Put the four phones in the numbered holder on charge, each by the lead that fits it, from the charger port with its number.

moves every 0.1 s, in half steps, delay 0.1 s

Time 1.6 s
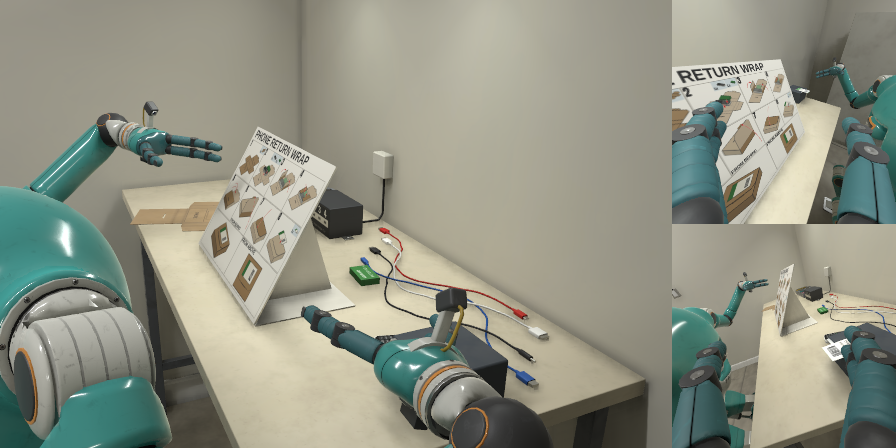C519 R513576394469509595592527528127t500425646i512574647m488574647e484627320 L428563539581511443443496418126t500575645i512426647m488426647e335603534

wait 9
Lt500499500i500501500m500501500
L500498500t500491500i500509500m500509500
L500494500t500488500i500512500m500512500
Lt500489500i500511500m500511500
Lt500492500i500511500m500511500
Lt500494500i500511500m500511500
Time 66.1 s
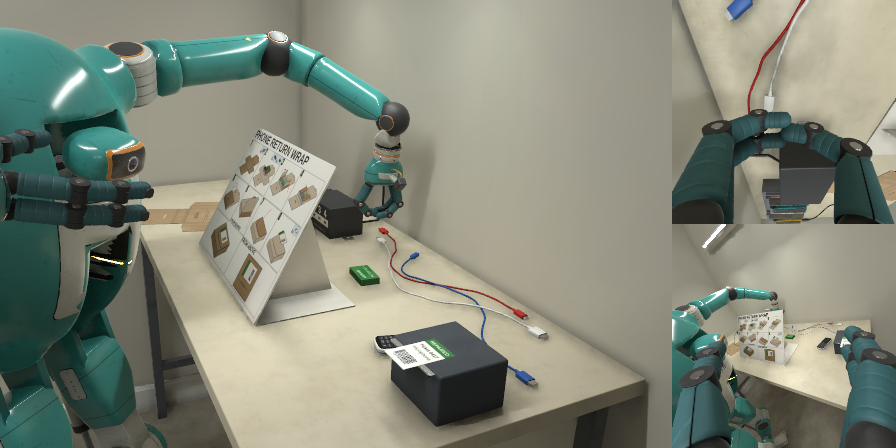C519 R441533387554509584580527446127t500425646i512574647m488574647e370583369 L525605578491598516408499460000t500506627i512499629m488495628e466518590

L522528491495516497500t500512504i500486501m500488502
L526530491493518496500t500512503i500486501m500488502
L520520494495512497500i500490501
hold
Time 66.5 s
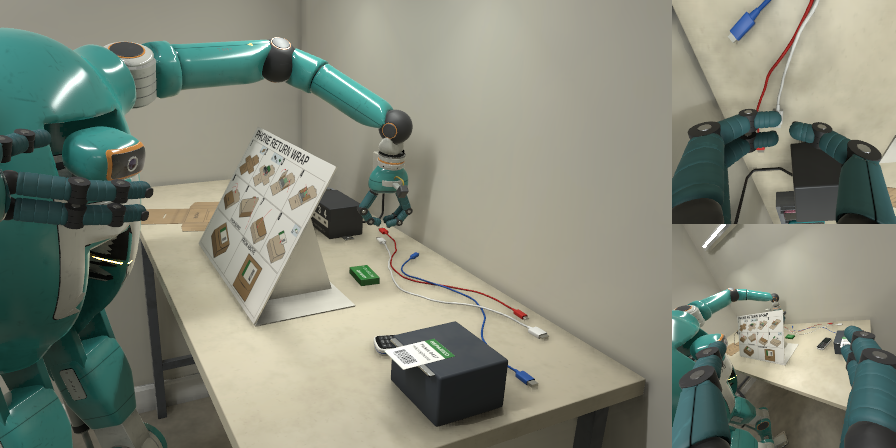C519 R441533387554509584580527446127t500425646i512574647m488574647e370583369 L530610576495599513404499471013t500516630i512487630m488485630e468522588

Lm500499500
hold
L500502500
L499510506502500502500
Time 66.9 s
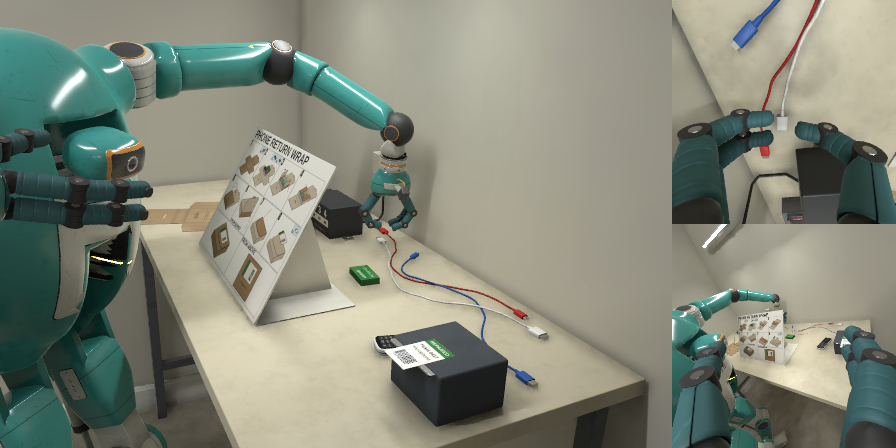C519 R441533387554509584580527446127t500425646i512574647m488574647e370583369 L531611576496599512404500473020t500520630i512482631m488482631e468522588

L497522516
L496530520501498504500
L496530520503498505500
L497528516
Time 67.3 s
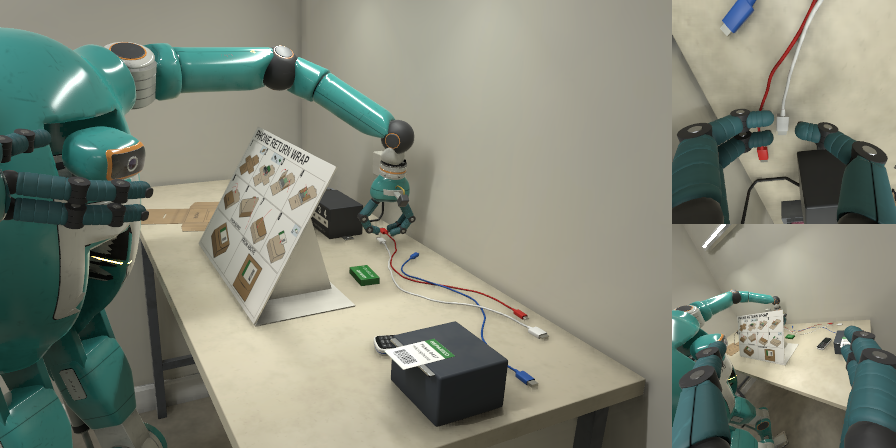C519 R441533387554509584580527446127t500425646i512574647m488574647e370583369 L530615579494599513404498472020t500520630i512482631m488482631e469525587

L498526508502500502500
L499522504
L500520500
L500512500
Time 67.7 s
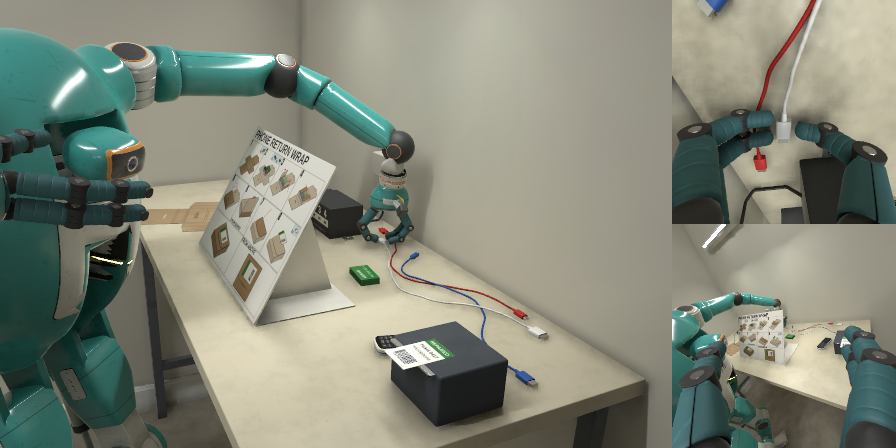C519 R441533387554509584580527446127t500425646i512574647m488574647e370583369 L530621581492599515404496471020t500520630i512482631m488482631e470529586

hold
L498506500
hold
Li500498502
L498504498
L499502496t500497500i500499502m500502500
L499500496t500494500i500503502m500505500
Li500504501m500505500
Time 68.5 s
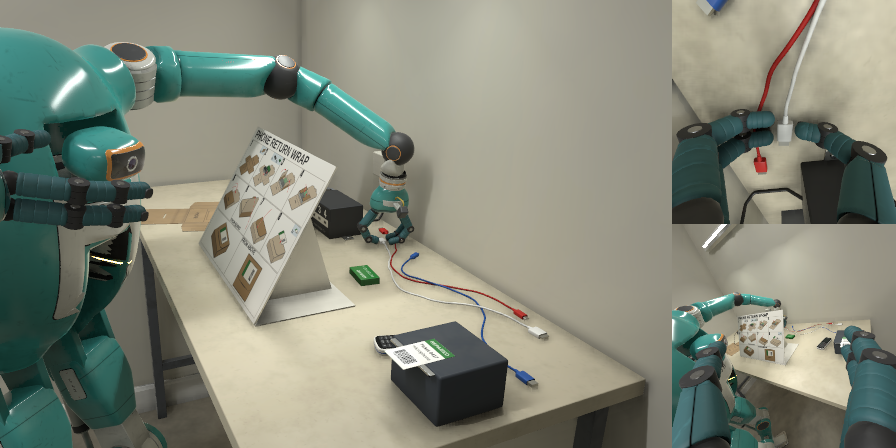C519 R441533387554509584580527446127t500425646i512574647m488574647e370583369 L530621581493599515404497471019t500519630i512483630m488482631e470530585

Lt500496500i500504501m500505500
Lt500497500i500505500m500505500
Lt500502499i500505500m500500499
Lt500502499i500505500m500500499
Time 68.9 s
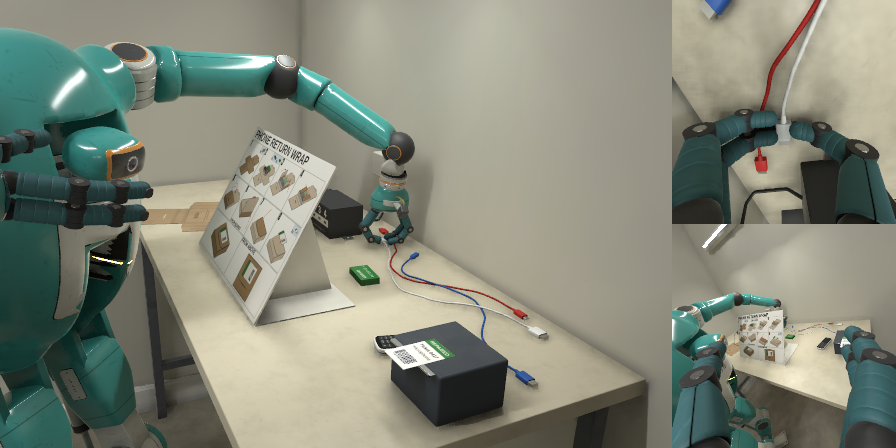C519 R441533387554509584580527446127t500425646i512574647m488574647e370583369 L530621581493599515404497471010t500514630i512486631m488487631e470530585

Li500505500
Li500505500
Li500505500
Li500505500
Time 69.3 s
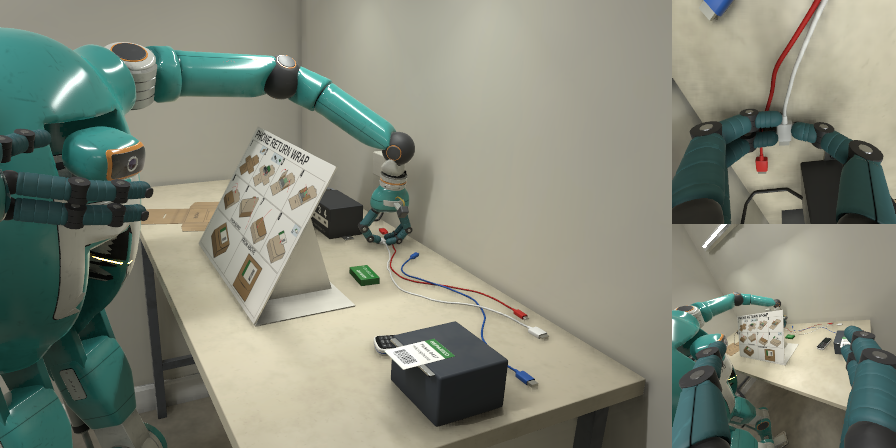C519 R441533387554509584580527446127t500425646i512574647m488574647e370583369 L530621581493599515404497471010t500516629i512491631m488487631e470530585

Li500505500
Li500505500
Li500506500
Lt500498500i500501499
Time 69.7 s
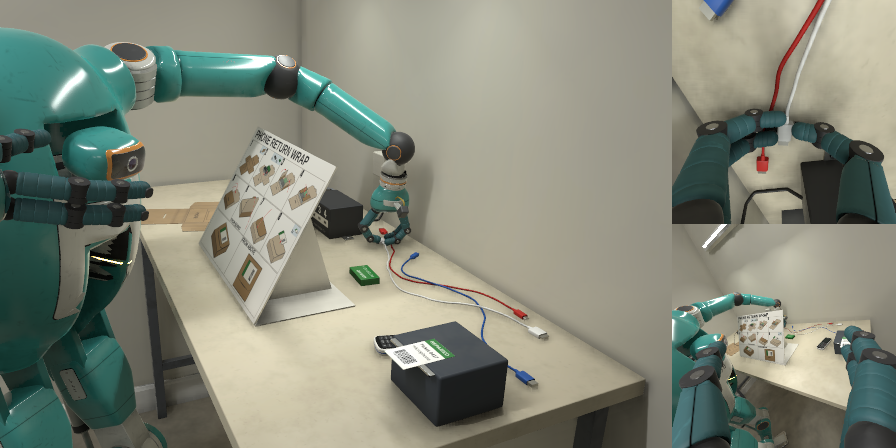C519 R441533387554509584580527446127t500425646i512574647m488574647e370583369 L530621581493599514404497471008t500516629i512494631m488487631e470530585

Lt500496499i500502498m500503499
Lt500495498i500502498
Li500503498
Lt500495498i500504498m500504498
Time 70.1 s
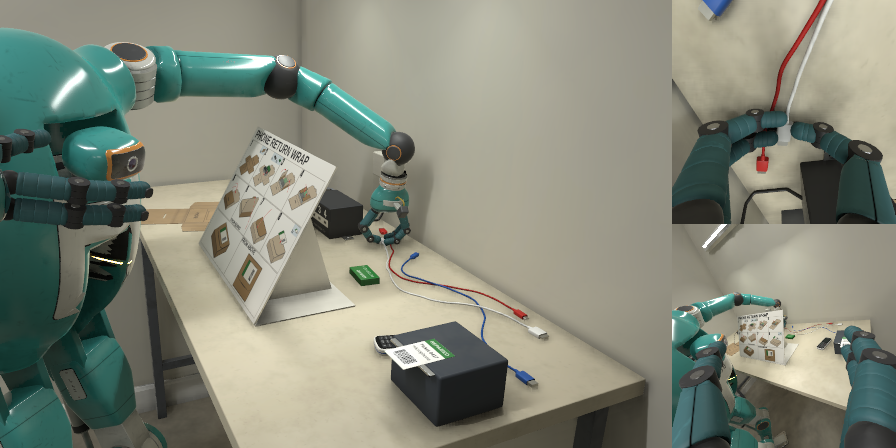C519 R441533387554509584580527446127t500425646i512574647m488574647e370583369 L530621580492599515404497471007t500515629i512495631m488487631e470530585

hold
Lt500494497i500505497m500505498
hold
L500494500t500493497i500506497m500506498
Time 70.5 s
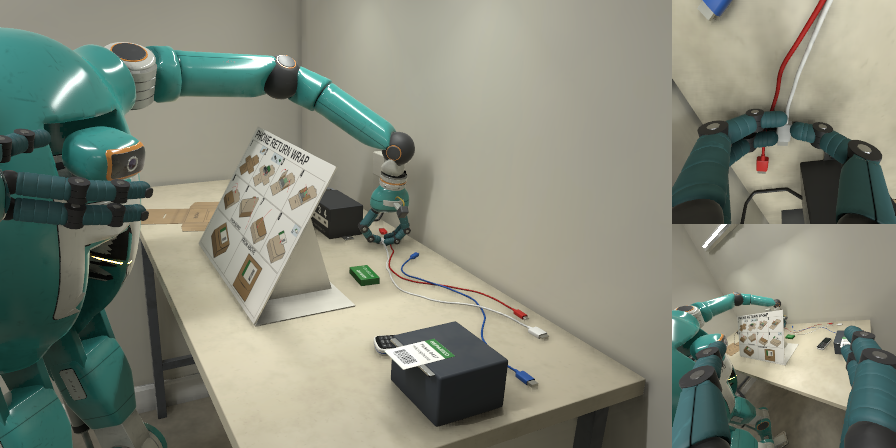C519 R441533387554509584580527446127t500425646i512574647m488574647e370583369 L530621580492599515404497472006t500515629i512495631m488487631e470530585

L500480500m500506497
L500462500500498500500t500493496
L498448500i500506497e492462510
L481440494502492500500m500507497
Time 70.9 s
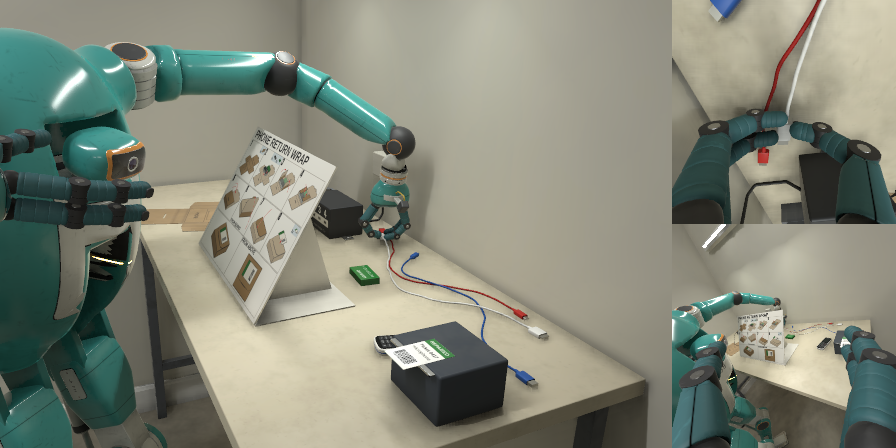C519 R441533387554509584580527446127t500425646i512574647m488574647e370583369 L530617580492599514404497471006t500514630i512495631m488487631e469527586

L461438483506484499500t500492496
L434440484508476500500
L410440491508470500500
L392452509508472502500i500507496
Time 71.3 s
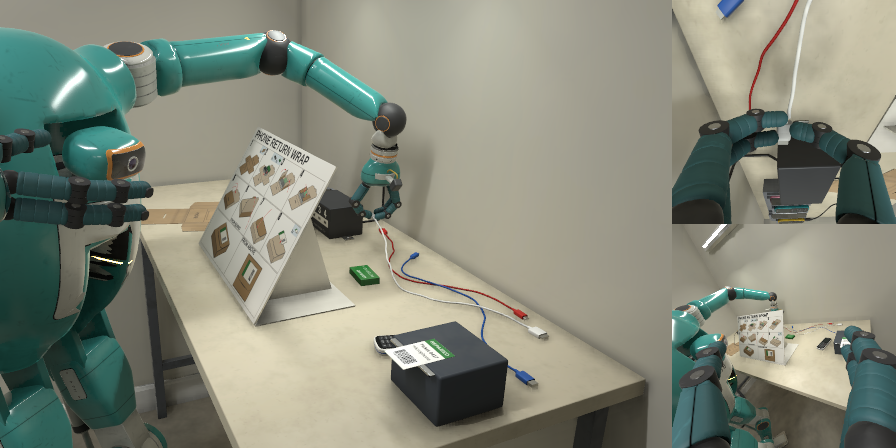C519 R441533387554509584580527446127t500425646i512574647m488574647e370583369 L522603578491598517408499460006t500514630i512495631m488487631e464516593

L381468532505476503500
L382482552505482505500
L389488568507488508500
L400494585509492508500
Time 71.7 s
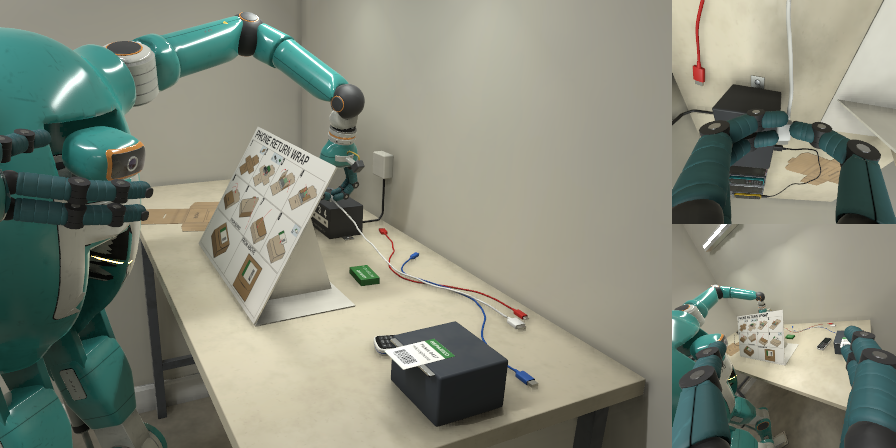C519 R441533387554509584580527446127t500425646i512574647m488574647e370583369 L497596584487597519417500444005t500514630i512496631m488487631e446508607

L412498596509496508500
L417500601510496510500
L419502601514496511500
L419506599517492514500
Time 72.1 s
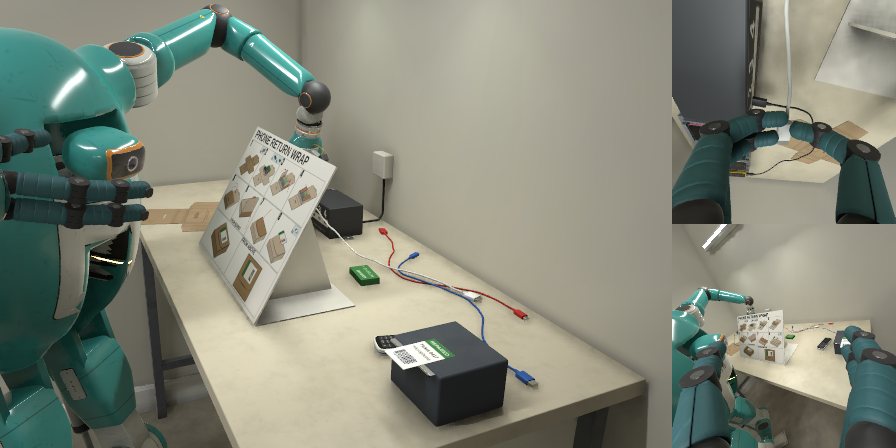C519 R441533387554509584580527446127t500425646i512574647m488574647e370583369 L476595604481595525420500441005t500514630i512496631m488487631e428504616

L416508596519488516500e455496511
L411508591521488519500
L406510586521486519500
L396510576521484517500
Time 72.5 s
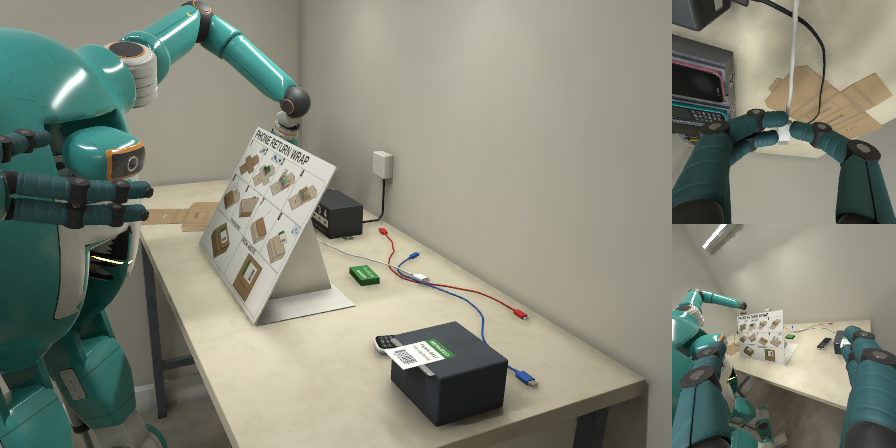C519 R441533387554509584580527446127t500425646i512574647m488574647e370583369 L456597626468588536425499434005t500514630i512496631m488487631e417502618

L388508562517486516500
L383508548513490515500e455488501
L379510539512496513500e451486500
L427506517499520506500e454484496
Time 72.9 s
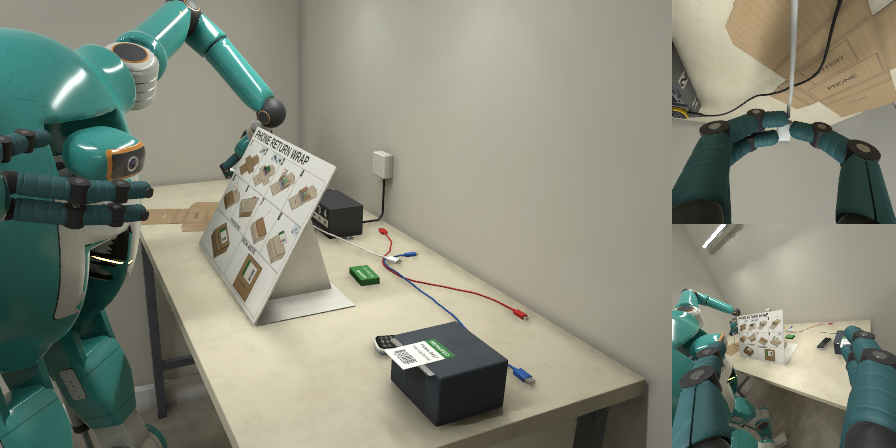C519 R441533387554509584580527446127t500425646i512574647m488574647e370583369 L431599640453577542432499427005t500514630i512496631m488487631e408499618

L496502491484550499500e456482495
L549500474475566495500e462486494
L575496467471568492500e466490495
L583496467469568491500
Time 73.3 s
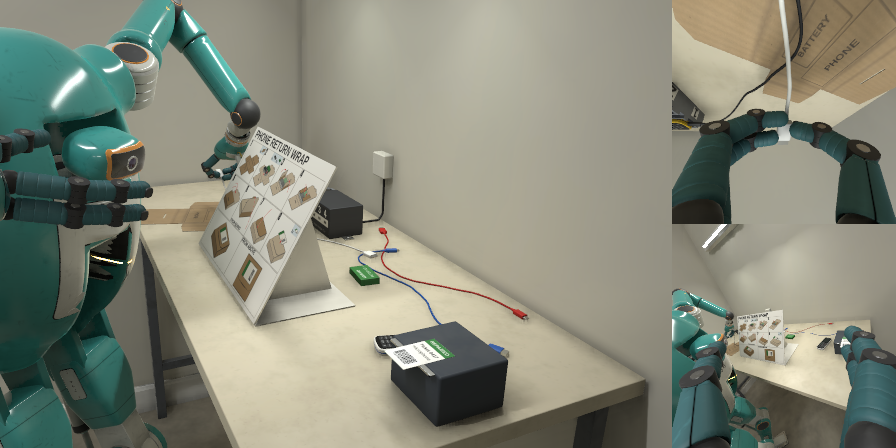C519 R441533387554509584580527446127t500425646i512574647m488574647e370583369 L427600640467581548413494452005t500514630i512496631m488487631e398495617

L583498467470570489500
L581498464469570491500
L580498460470570496500e494504501
L577498455476570499500e505508503
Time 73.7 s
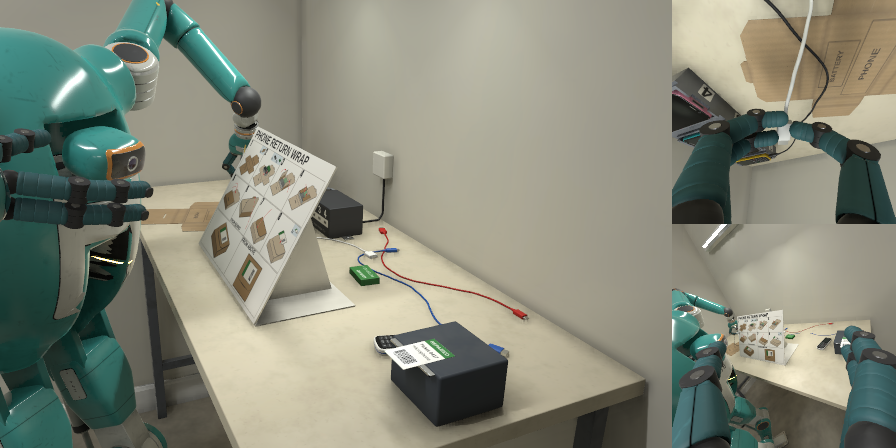C519 R441533387554509584580527446127t500425646i512574647m488574647e370583369 L446599632497592538400495505005t500514630i512496631m488487631e394494616

L575498449477572503500e522510505
L572500442480574508500e535512508
L570500439482574508500
L571506427486568509500
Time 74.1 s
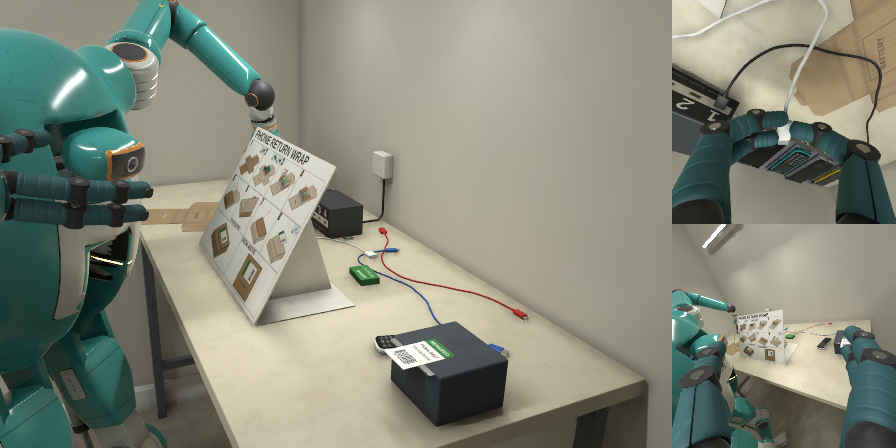C519 R441533387554509584580527446127t500425646i512574647m488574647e370583369 L463599620510598519418498557005t500514630i512496631m488487631e399496618

L570516413488560508500
L561524407493544505500
L548528410496526501500
L532534425499512504500
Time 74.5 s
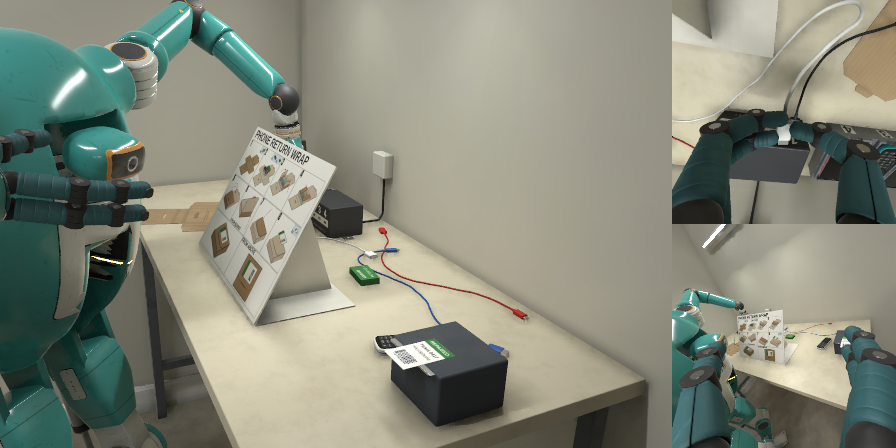C519 R441533387554509584580527446127t500425646i512574647m488574647e370583369 L478602602511599506450500587005t500514630i512496631m488487631e415500618

L522540443501504504500
L517542461501500506500
L510538473501498506500
L505524485
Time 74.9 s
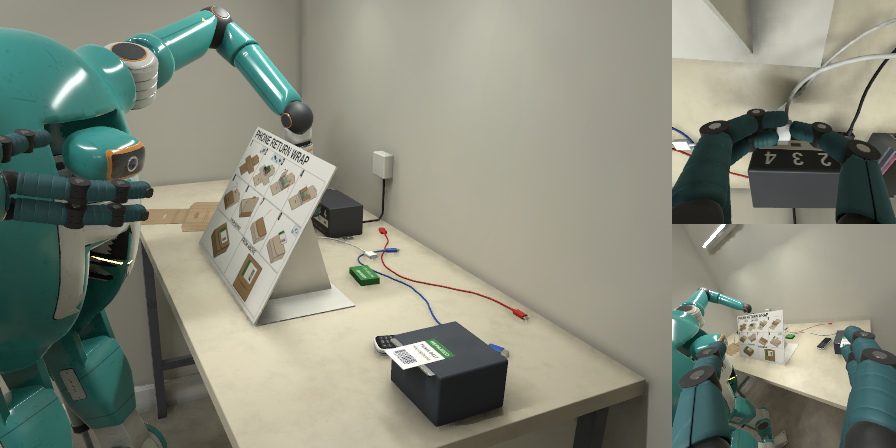C519 R441533387554509584580527446127t500425646i512574647m488574647e370583369 L484610588507600506455498589005t500514630i512496631m488487631e430506615

hold
L500500500
hold
hold
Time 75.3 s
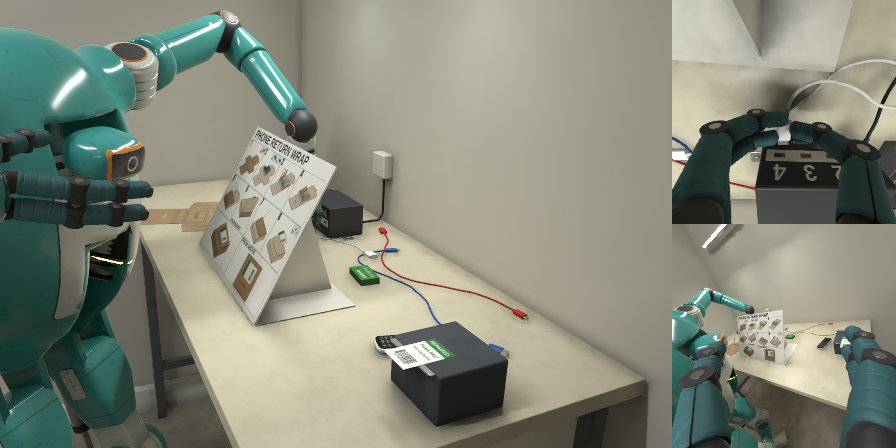C519 R441533387554509584580527446127t500425646i512574647m488574647e370583369 L485613586506600506455497589005t500514630i512496631m488487631e434507614

hold
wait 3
L506500501501502496500
L512500503502506492500
L512502503502506492500
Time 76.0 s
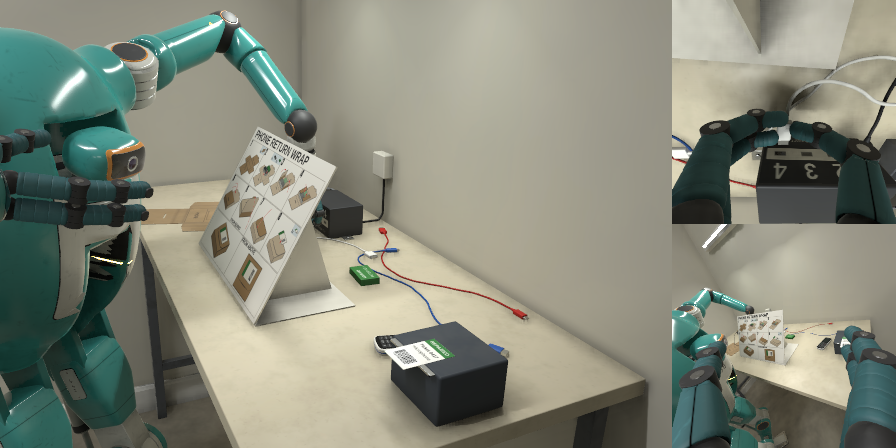C519 R441533387554509584580527446127t500425646i512574647m488574647e370583369 L486613587508599506456498590005t500514630i512496631m488488631e434507614

L512502503501504494500
L511502504
L511500504
L507502504
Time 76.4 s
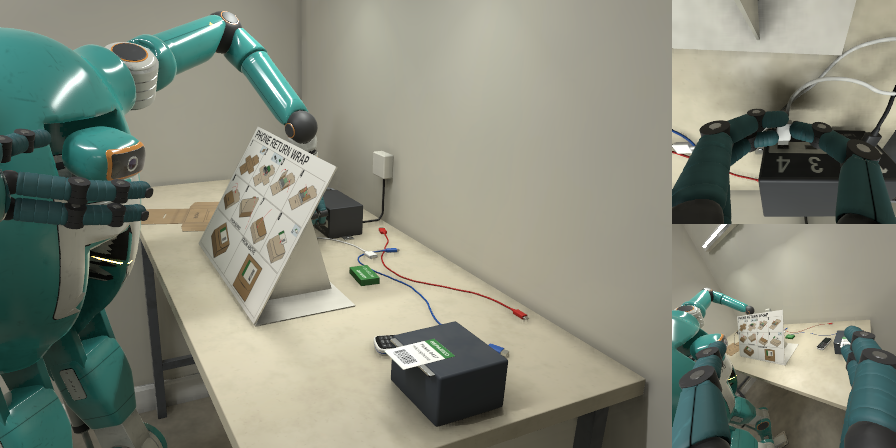C519 R441533387554509584580527446127t500425646i512574647m488574647e370583369 L489613588512599507458499591005t500514630i512496631m488488631e434507614

L505502503
L503502503
hold
L504500501
L505500503
